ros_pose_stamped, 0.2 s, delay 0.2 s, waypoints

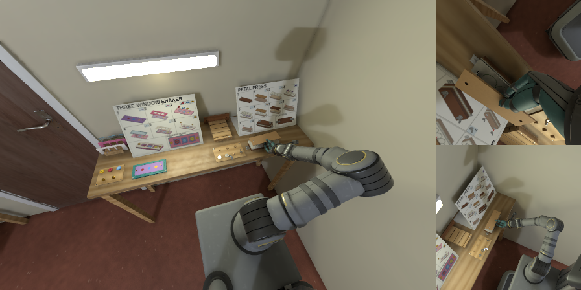R 461 -284 879, 99 -2 -13, -13 8 -99, 0, tips 13 32 105, 18 43 106, 4 45 104. Base. Camera 12 138 1543, 59 -16 -79, -26 -96 0
pose: {position: {x: 0.4607, y: -0.2842, z: 0.8788}, orientation: {x: -0.505, y: 0.557, z: -0.453, w: 0.480}}
gripper: {position: 0.0000}
thumb: {thumb_x: 0.0129, thumb_y: 0.0316, thumb_z: 0.1047}
index: {index_x: 0.0185, index_y: 0.0428, index_z: 0.1057}
middle: {middle_x: 0.0039, middle_y: 0.0455, middle_z: 0.1044}
base: {forward: 0.0000, left: 0.0000, turn_left: 0.000}

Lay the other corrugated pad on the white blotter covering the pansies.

pose: {position: {x: 0.4606, y: -0.2838, z: 0.8729}, orientation: {x: -0.498, y: 0.562, z: -0.450, w: 0.485}}
thumb: {thumb_x: 0.0156, thumb_y: 0.0436, thumb_z: 0.1006}
index: {index_x: 0.0170, index_y: 0.0365, index_z: 0.1034}
middle: {middle_x: 0.0040, middle_y: 0.0427, middle_z: 0.1029}
base: {forward: -0.0001, left: 0.0003, turn_left: 0.000}
